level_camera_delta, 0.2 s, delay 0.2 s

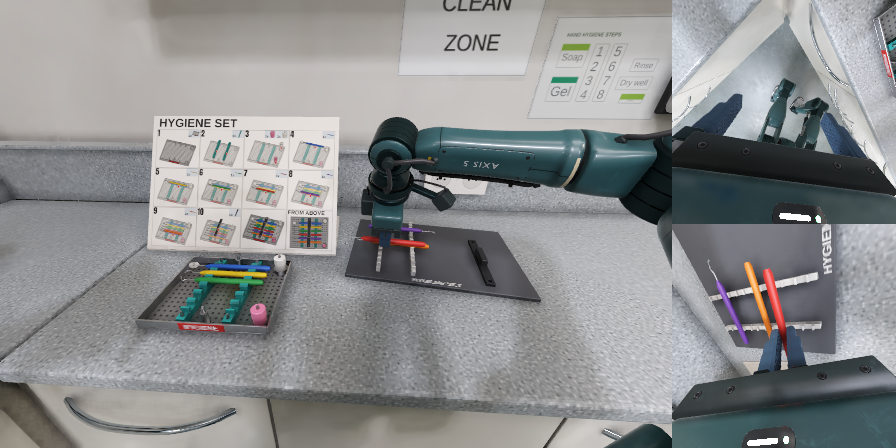R 97 274 462, 8 92 37, -19 38 -90, 9. L -321 173 82, 0 100 0, 80 0 60, 110. Base. Head -19 28. Camera 1217, 0 47 88, 100 0 0

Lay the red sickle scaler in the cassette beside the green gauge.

R401472467500494500491 L500500500 B500500500
